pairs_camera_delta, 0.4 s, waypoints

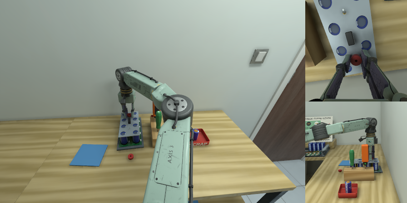R -141 75 745, 0 86 51, -100 -5 8, 26. Base. Camera 553, 0 -85 -52

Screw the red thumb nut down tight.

position x=-1 y=-2 z=+3 rotation rx=+0.5 ry=+43.7 rz=+26.1 grip=-9 | base forward=+0 left=+0 turn_left=+0.0
